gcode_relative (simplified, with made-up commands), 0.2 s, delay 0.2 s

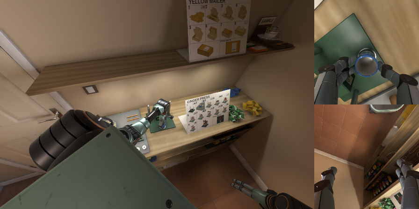R 420 -270 1036, 25 0 -97, 0 100 0, 126, tips 0 -75 146, 12 74 147, -12 74 147. L 508 342 927, 2 -1 -100, -93 -36 -1, 39, tips 0 29 145, 12 -27 147, -12 -26 146. Base. Head 41 48. Camera 112 53 1705, 50 44 -74, 66 -75 0

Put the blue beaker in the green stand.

T2 G91 G1 X0.0 Y0.0 Z-5.2 A-0.2 B-0.1 C0.0 S24.2
